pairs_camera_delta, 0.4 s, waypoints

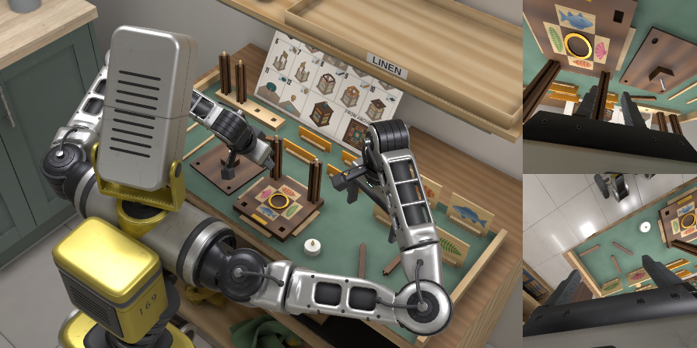R 216 82 1262, 0 69 73, -57 -60 56, 110. L 1 -34 1579, 33 32 89, -75 -48 45, 42. Base. Camera 1235, 0 -69 -73

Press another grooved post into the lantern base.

R: position x=+0 y=-1 z=+0 rotation rx=+0.0 ry=+0.0 rz=+0.0 | L: position x=-40 y=-43 z=+41 rotation rx=-0.5 ry=-0.1 rz=-0.6 | base forward=+0 left=+0 turn_left=+0.0
